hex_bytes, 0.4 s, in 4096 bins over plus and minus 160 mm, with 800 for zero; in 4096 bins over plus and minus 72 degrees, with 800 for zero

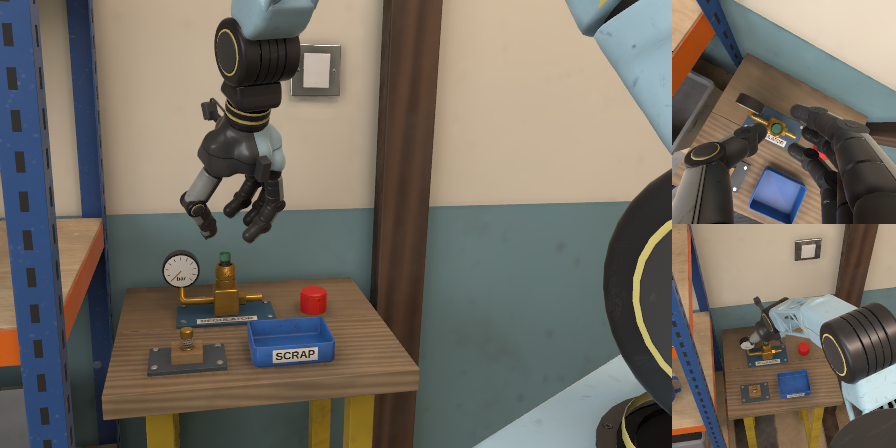R -151 242 931, -20 89 42, 80 -10 59, 46, tips 0 -35 176, 30 16 178, 0 34 178, -30 17 178. Camera 398, 1 25 97, 100 -3 0

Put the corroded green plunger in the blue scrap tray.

73D78C9B17F382E891B2B800800800800800800800800800800800800
